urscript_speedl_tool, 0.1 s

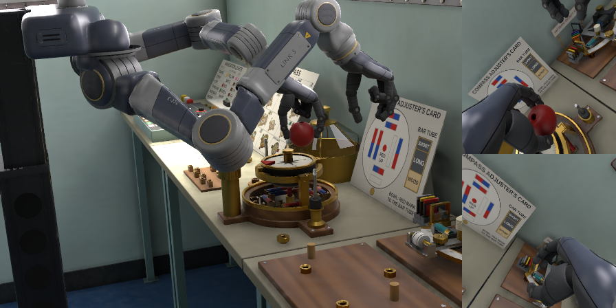R 262 304 1351, 0 100 -1, 96 0 28, 34, tips 15 22 124, 24 71 125, 6 72 125, -10 40 66, -21 39 59. L 138 371 1510, -1 100 0, -100 -1 -7, 50, tips 15 -13 124, 24 -78 125, 6 -77 126, -10 -42 56, -22 -42 51. Base. Camera 588, -2 26 96, 100 6 0

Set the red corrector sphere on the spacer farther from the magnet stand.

speedl(in_tool([0.000, 0.000, 0.000, 0.00, 0.00, 0.00]), a=5) # right
rq_move(164) # right
set_thumb([0.000, 0.000, 0.000]) # right
set_index([0.000, 0.000, 0.000]) # right
set_middle([0.000, 0.000, 0.000]) # right
set_ring([0.000, 0.000, 0.000]) # right
set_little([0.000, 0.000, 0.000]) # right
speedl(in_tool([0.211, -0.035, 0.053, 0.00, 0.01, 0.18]), a=5) # left
rq_move(163) # left
set_thumb([0.000, 0.000, 0.000]) # left
set_index([0.000, 0.000, 0.000]) # left
set_middle([0.000, 0.000, 0.000]) # left
set_ring([0.000, 0.000, 0.000]) # left
set_little([0.000, 0.000, 0.000]) # left
set_base([0.000, 0.000, 0.00])
